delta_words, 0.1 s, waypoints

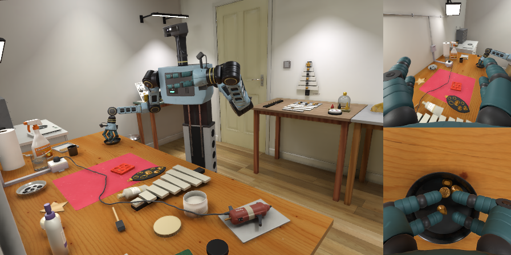R -644 551 1613, -17 95 -26, -79 3 61, 12, tips 19 -15 109, 19 14 109, -19 15 109, -19 -15 110. L -68 86 947, -94 7 33, 34 3 94, 112, tips 19 66 131, 19 -66 131, -19 -66 131, -19 66 131. Base. Camera 568, -2 29 96, 100 7 0

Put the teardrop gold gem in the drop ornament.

R right 10 up 4 near 6 tipnear 6 ccw 19 tipleft 3 open 1t500500500i500501501m500499501r500500500 L right 1 near 1 B500500500
